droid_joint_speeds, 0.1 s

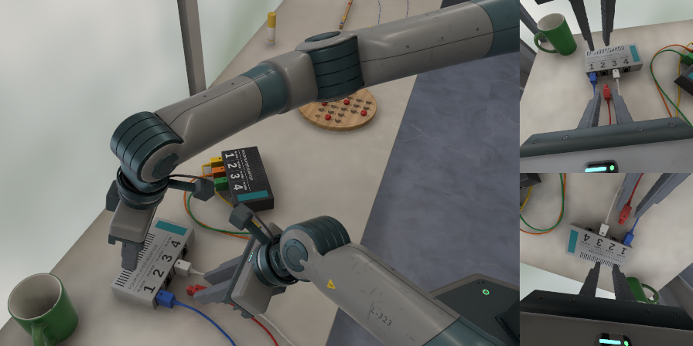R joints 74 20 -61 50 51 -88 -127, 855 -282 80, 24 -13 -96, 48 88 0, 29. L joints 75 2 -91 71 52 -50 39, 755 -196 43, 48 -42 -77, -66 -75 0, 27. Torso joints 685. Camera 818 193 722, -25 -64 -72, -93 37 0

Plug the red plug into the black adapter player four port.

[-0.11, 0.09, -0.06, 0.65, 0.00, -0.30, 0.71, 0.77, 0.11, 0.37, 0.06, 0.56, 0.27, -0.03, -0.33, 0.79, 0.000]
